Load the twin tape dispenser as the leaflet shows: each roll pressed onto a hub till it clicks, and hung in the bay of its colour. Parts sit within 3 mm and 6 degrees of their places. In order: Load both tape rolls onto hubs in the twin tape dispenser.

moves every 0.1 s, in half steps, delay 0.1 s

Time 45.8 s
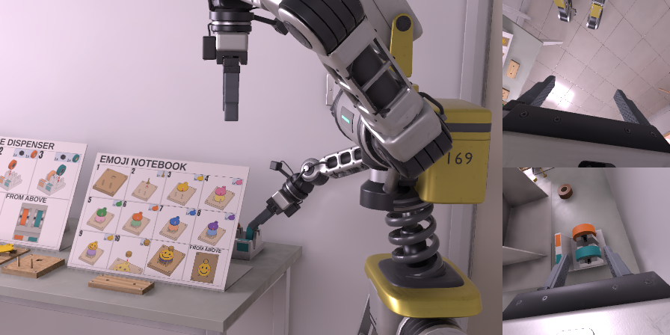C511 R504635758432570521533504594064e596567710 L490539565500600500505500400110e519497501

R510432495500500500525e520434504
R506448496
R503468499
hold
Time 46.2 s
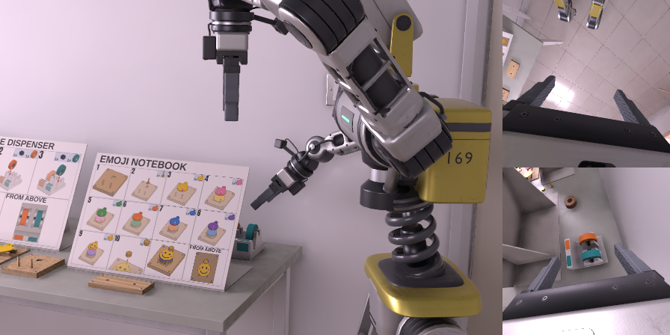C511 R506621757432571521533504594100e600555711 L490539565500600500505500400110e519497501

R502498501
hold
hold
hold
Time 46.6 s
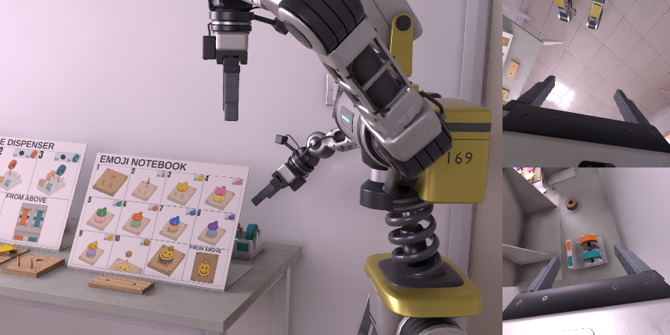C511 R506619757432570521533504594100e600554710 L490539565500600500505500400110e519497501

hold
hold
hold
hold
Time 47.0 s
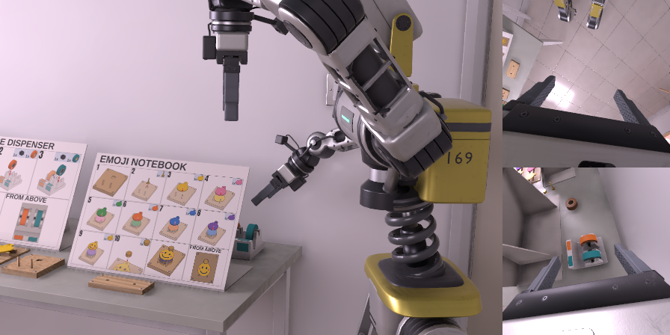C511 R506619757432570521533504594100e600554710 L490539565500600500505500400110e519497501

hold
hold
hold
hold
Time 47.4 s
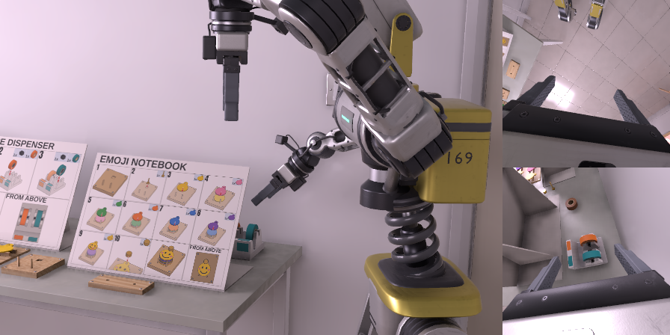C511 R506619757432570521533504594100e600554710 L490539565500600500505500400110e519497501

done
